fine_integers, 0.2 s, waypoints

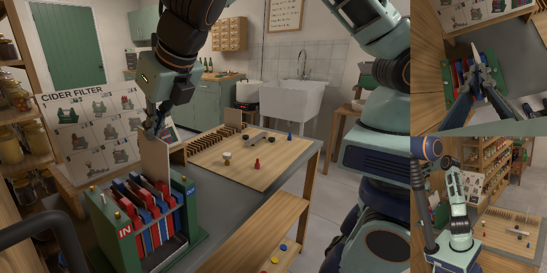R 397 481 321, 58 -3 -81, -3 -100 1, 3. Base. Camera -2 723 486, 65 -66 -38, -72 -69 -4
39706,48132,32096,29702,-407,9504,258,0,0,0

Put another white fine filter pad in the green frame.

39347,48105,31096,29709,-394,9501,0,1,-4,0
